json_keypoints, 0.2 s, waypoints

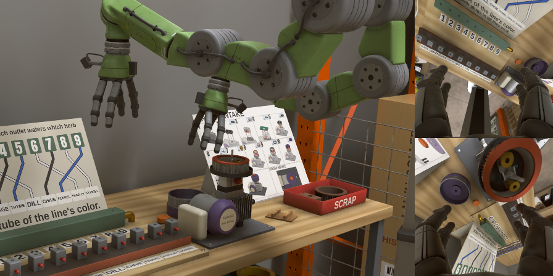R 528 -230 223, 10 26 -96, -66 74 14, 118, tips 19 -67 147, 18 67 147, -18 67 147, -18 -67 146. L 629 51 328, 0 0 -100, 14 -99 0, 126, tips 18 74 147, 18 -74 147, -18 -74 147, -18 74 147. Base. Camera -260 1416 635, 42 -88 -21, -90 -44 5
{"right": {"points": [516.3, -262.1, 338.4, 573.4, -281.4, 213.7, 482.1, -179.3, 232.8], "thumb": [18.6, -66.9, 146.9], "index": [18.4, 67.3, 146.7], "middle": [-18.4, 67.3, 146.9], "ring": [-18.4, -66.9, 146.5]}, "left": {"points": [628.4, 50.4, 448.2, 639.2, -21.5, 328.0, 618.5, 123.1, 328.4], "thumb": [18.4, 74.0, 146.6], "index": [18.4, -74.1, 146.5], "middle": [-18.4, -74.1, 146.5], "ring": [-18.4, 74.1, 146.5]}, "base": [0.0, 0.0, 0.000]}

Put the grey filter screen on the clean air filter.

{"right": {"points": [559.3, -273.5, 317.7, 594.1, -315.4, 190.5, 542.3, -189.2, 209.3], "index": [18.4, 67.3, 146.8], "ring": [-18.4, -67.1, 146.5]}, "left": {"points": [628.1, 51.0, 448.7, 637.2, -21.8, 328.9, 618.2, 123.1, 328.6]}, "base": [0.0, 0.1, 0.000]}
